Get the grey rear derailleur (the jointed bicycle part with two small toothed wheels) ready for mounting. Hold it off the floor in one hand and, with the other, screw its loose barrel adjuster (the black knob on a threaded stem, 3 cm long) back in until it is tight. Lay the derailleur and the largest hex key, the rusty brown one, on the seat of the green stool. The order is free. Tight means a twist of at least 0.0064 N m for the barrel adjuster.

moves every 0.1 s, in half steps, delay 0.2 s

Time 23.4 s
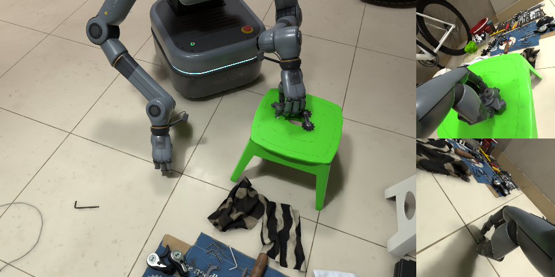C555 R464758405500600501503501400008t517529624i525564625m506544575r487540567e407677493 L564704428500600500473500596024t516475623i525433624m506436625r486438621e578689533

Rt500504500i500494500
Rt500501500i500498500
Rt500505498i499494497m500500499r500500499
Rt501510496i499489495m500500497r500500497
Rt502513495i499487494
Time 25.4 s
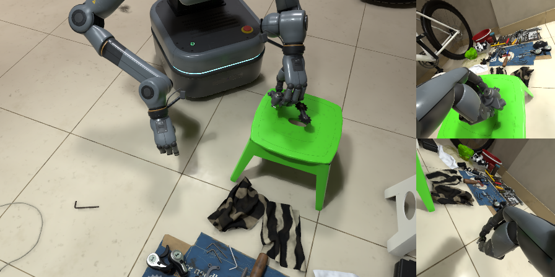C555 R472729404512599502520500402000t516534623i524557625m506544564r487541557e397662487 L557688424482598493471501596023t517475623i525433624m506437625r486440620e578686527

R539400493501476481500 L462488479487496532500e499504507
R541398492502476483500 L462488479487496532500e495504507
R539400493502476483500 L465488480487496532500e490506507
R539400493501476481500 L464488478487494532500e497504506
R539400493501476481500 L462490479488494529500e503502505
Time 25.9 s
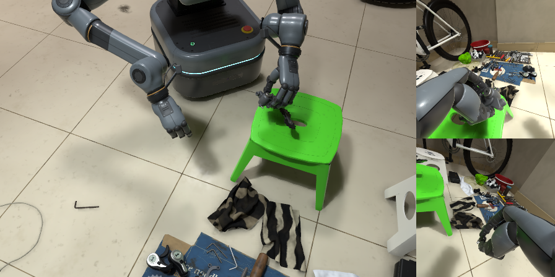C555 R483702402527596508541496409000t516534623i524557625m506545563r487542556e392645479 L546684418455587481467504594023t517475623i525433624m506437625r486440620e578687527

R539400493502476483500 L463490481488496529500e504502507
R540402495502478483500 L463488481487496532500e503502505
R546402496502478483500 L462490479487496532500e500502504
R553416506503482485500 L465492480488496529500e499502503
R566434517502488490500 L466492482490496528500e498502501
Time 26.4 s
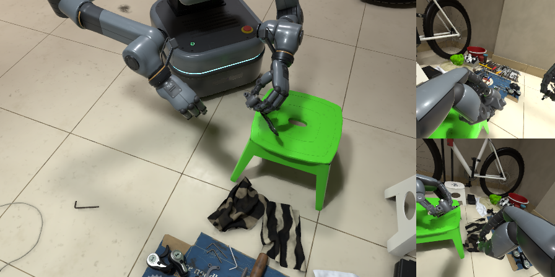C555 R495675401540590517558489420000t516534623i524557625m506545563r487542556e394634472 L535680412434568469462504592023t517475623i525433624m506437625r486440620e578687529

R565456525500494496500 L475494486492496520500e498502501
R556472525 L488494495496498509500
R539486518
hold
R504500503 L502500499
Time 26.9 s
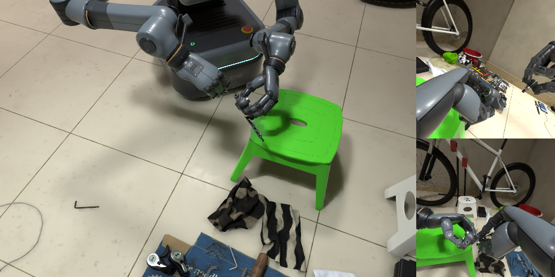C555 R511659405544587522565486426000t516534623i524557625m506545563r487542556e400636465 L527678407423551462458504591023t517475623i525433624m506437625r486440620e578688529

R500498500501500497500t505512497r500501500
hold
R499500498500500500500
R503508501500500500500
R510522506500500496500
